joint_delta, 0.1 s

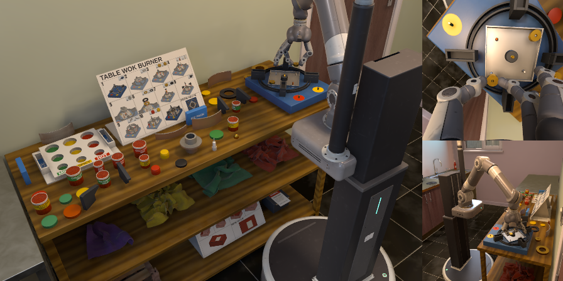R joints 14 33 -15 89 -11 77 -101, 583 -225 129, -8 7 -99, 68 74 0, 22, tips 0 -24 175, 30 95 176, 0 21 178, -30 98 175. Torso joints 743. Base. Camera -755 1002 1010, 70 -39 -60, -51 -86 -4

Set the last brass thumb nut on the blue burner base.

R505515504511513461503485t500507497i500500500m500489496r500500500 B500500500
